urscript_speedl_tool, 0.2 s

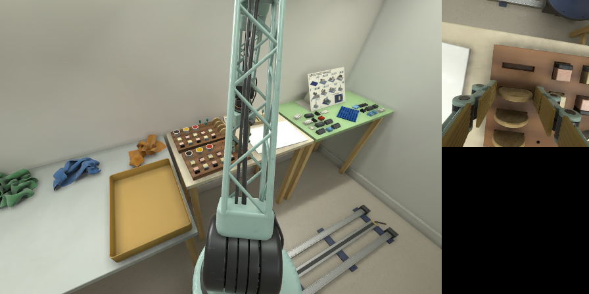R 106 679 766, 0 100 0, -90 0 -44, 68. Base. Camera 738, 0 67 74, 100 0 0

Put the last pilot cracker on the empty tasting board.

speedl(in_tool([0.000, 0.000, -0.010, 0.00, 0.00, 0.00]), a=5)
rq_move(156)
set_base([0.000, 0.000, 0.00])
